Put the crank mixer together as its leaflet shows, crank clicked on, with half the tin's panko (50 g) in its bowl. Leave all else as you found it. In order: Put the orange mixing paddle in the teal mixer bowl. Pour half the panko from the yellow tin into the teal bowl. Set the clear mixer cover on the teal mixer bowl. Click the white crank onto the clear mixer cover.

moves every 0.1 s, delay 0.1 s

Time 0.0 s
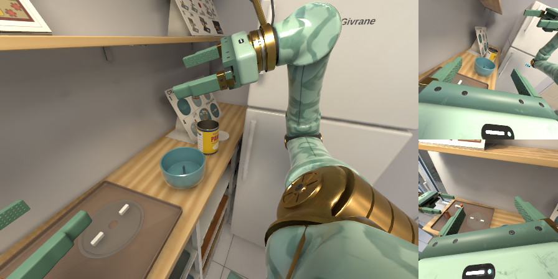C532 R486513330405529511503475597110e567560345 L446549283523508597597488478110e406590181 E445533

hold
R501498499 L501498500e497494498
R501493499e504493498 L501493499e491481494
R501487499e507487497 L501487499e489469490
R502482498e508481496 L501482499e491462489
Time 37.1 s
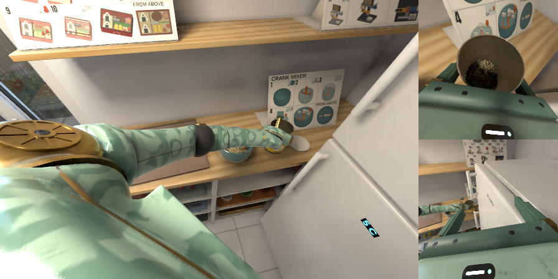C548 R613508248518529594596474489110e614549154 L584636383550556566580500440100e493581323 E540549

hold
hold
L500499500
hold
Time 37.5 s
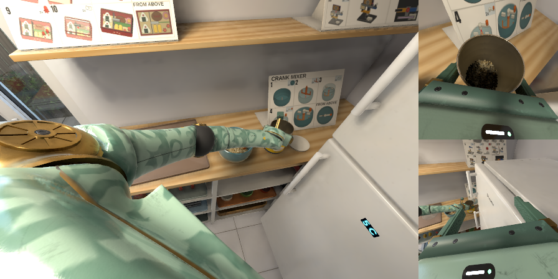C548 R613508248518529594596474489110e614549154 L583636382550556566580500440100e492581323 E540549

hold
hold
L500500500501500500510
hold
hold
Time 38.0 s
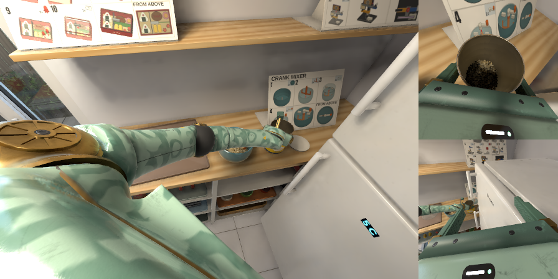C548 R613508248518529594596474489110e614549154 L584636383550556566580500440104e493581323 E540549

hold
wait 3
L490490488499500500500
L480480476
L476475472
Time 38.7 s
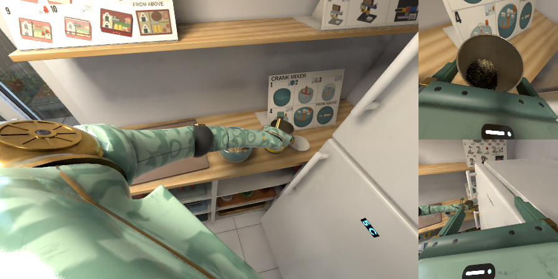C548 R613508248518529594596475490110e614549154 L580633379549557566580500440110e483583326 E540549

L475476473499499500496
L469482479497496500500
L461489488495493501488
L452496497492489502500
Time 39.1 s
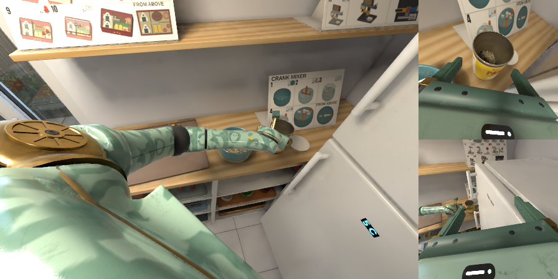C548 R613508248518529594596474490110e614549154 L570625369548558566581499442110e473587328 E540549

L446502503490487502480
L444505506489486502500
L444506506489485502492
L444505506489485503500
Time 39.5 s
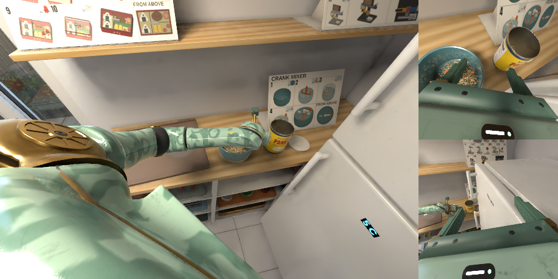C548 R613508248518529594596474490110e614549154 L548625369535568564590494457090e457589328 E540549

L444505506489485503492
L444505505489485502500
L443505505489485502492
L444505505489485503500
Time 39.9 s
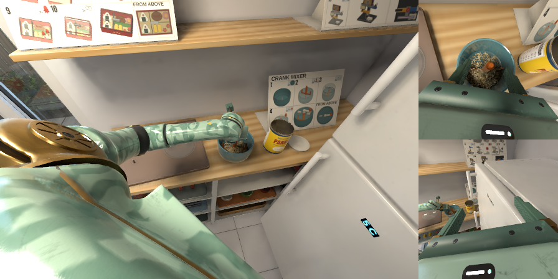C548 R613508248518529594596474490110e614549154 L521627372518580557598492482065e439586328 E540549

L444505504489485503492
L444505504489485503500
L444505504489486503493
L443505504489485503500
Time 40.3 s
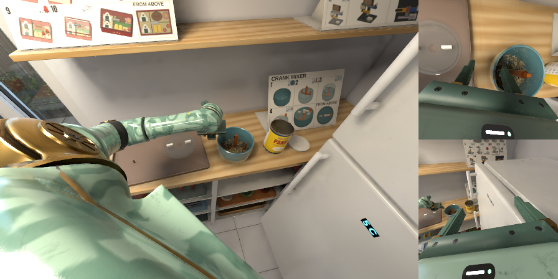C548 R613508248518529594596474490110e614549154 L497629373503589546600494504050e425580328 E540549

L446504503489486502496
L456503503491488502500
L469501502494491502500
L484501501
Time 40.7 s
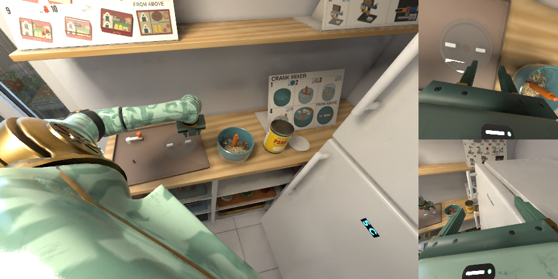C548 R613508248518529594596474490110e615549154 L477631375493594533597499524047e415571328 E540549

L494500500499499500500
L498500500
hold
hold
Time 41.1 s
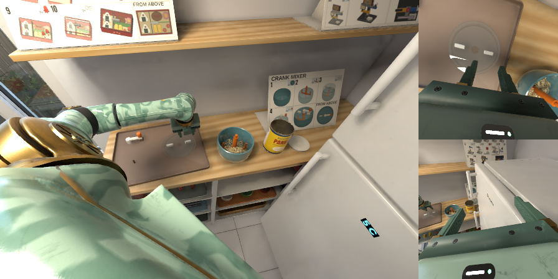C548 R613508248518529594596474489110e614549154 L474631375492595531597500526047e413570328 E540549

hold
L499514506
L497529511
L497534512
L497532512501500501500
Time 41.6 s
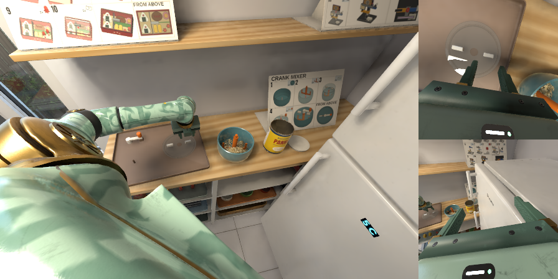C548 R613508248518529594596474489110e614549154 L473639378492595531597500526047e416575327 E540549

L497528510
L498524508
L499519506
L499514504
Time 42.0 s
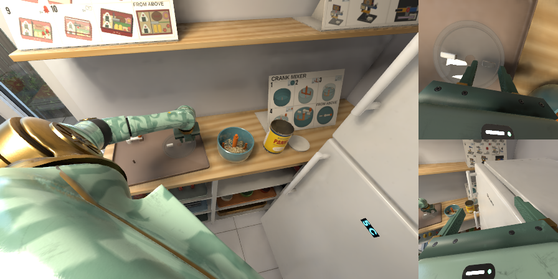C548 R613508248518529594596474489110e614549154 L472651382491595531597501526047e420580325 E540549

L499507502
hold
L500500500
L500500500500500500460
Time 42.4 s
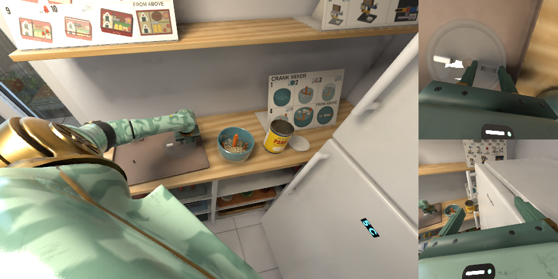C548 R613508248518529594596474489110e614549154 L472654383491594532597501526047e421581325 E540549

L500500500500500500460
L500500500500500500460
L499500500500500500490
L499500500500500500490
L500500500500500500490
hold
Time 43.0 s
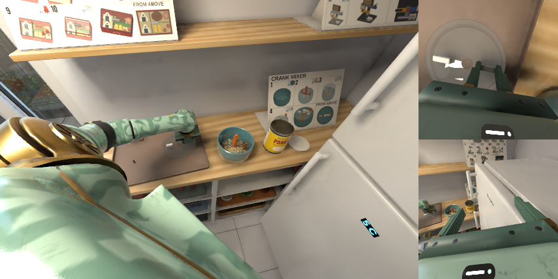C548 R613508248518529594596474489110e614549154 L472654383491594532597501526031e421581325 E540549

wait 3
L500482499
L500463497500499499500
L502454492
L506452486500500500500
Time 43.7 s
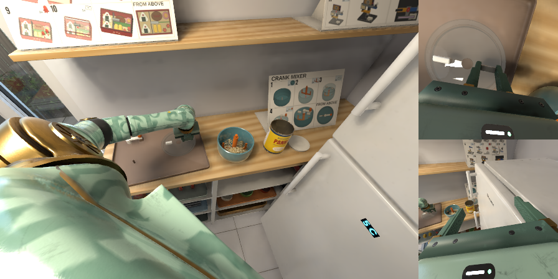C548 R613508248518529594596474489110e614549154 L472644382492594532596500527031e417575327 E540549

L516456485500502500500
L527462486499504500500
L539474491500505501500
L547485495500506501500
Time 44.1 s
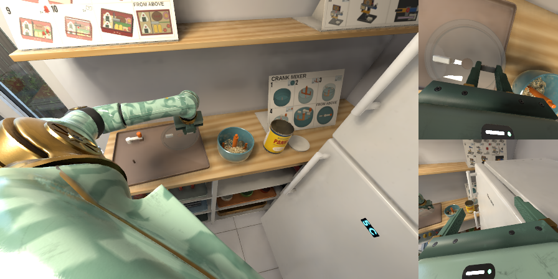C548 R613508248518529594596474489110e614549154 L479628377493595532597499524031e417571329 E540549

L551490497500506500500
L551491497500506500500
L552492497500507500500
L551493497500507499500e546510503
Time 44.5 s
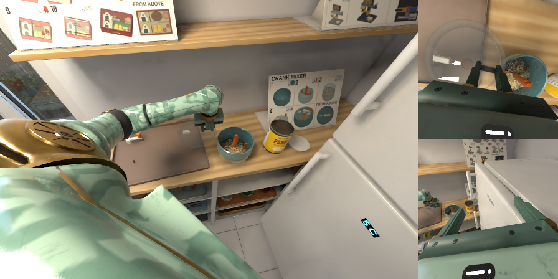C548 R613508248518529594596474489110e614549154 L500623375495595532599500515031e435578334 E540549

L551493497501507499500
L551492497501506500500
L551492497500506500500
L549493497500507500500
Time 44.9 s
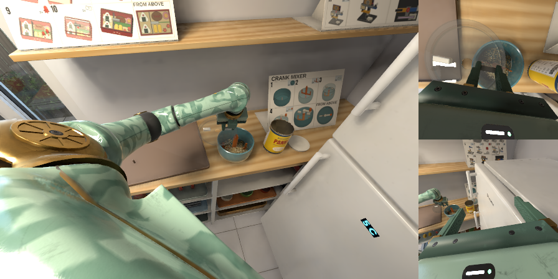C548 R613508248518529594596474489110e614549154 L525620374498595532600500504031e461580335 E540549

L540494497501506499500
L528495498501504499500
L514497499
L504499500
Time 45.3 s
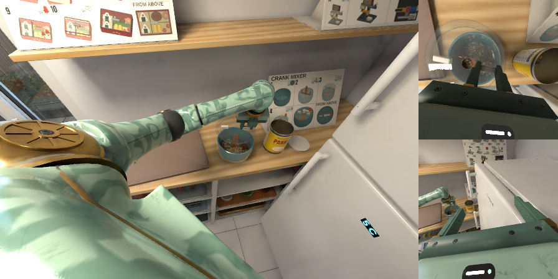C548 R613508248518529594596474489110e614549154 L541618373501594533600500497031e473578334 E540549

hold
hold
hold
L500512499495500500500
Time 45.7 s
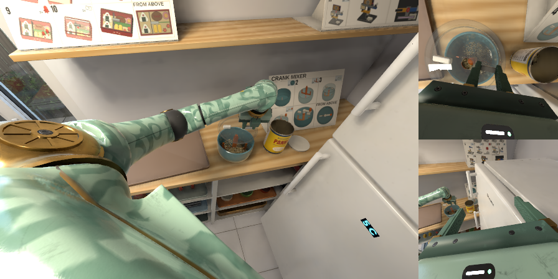C548 R613508248518529594596474489110e614549154 L541618374501594533600500497031e473578334 E540549

L500525499491500501500
L500529500490500501500
L500525500492500500500
L500519499495500500500
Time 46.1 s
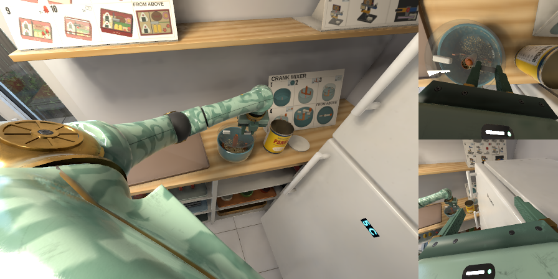C548 R613508248518529594596474489110e614549154 L541628374500598521600500497031e475579333 E540549

L500514499
L500507502
L499502505
L499504503503501499500
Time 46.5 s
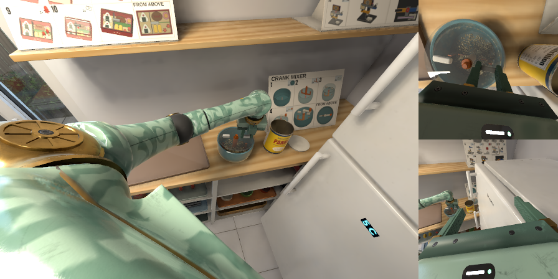C548 R613508248518529594596474489110e614549154 L542633375500598519600500497031e477579332 E540549

L499506500508500499500
L499507500509500500500
L499507500508500500500
L500506499505501500500
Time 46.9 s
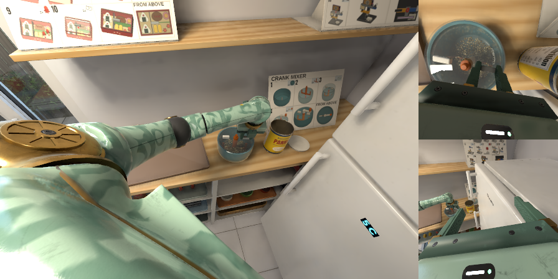C548 R613508248518529594596474489110e614549154 L542636374501595531600500497031e474582331 E540549

L499504499502501500500
hold
L499505500
L499505500500500500500
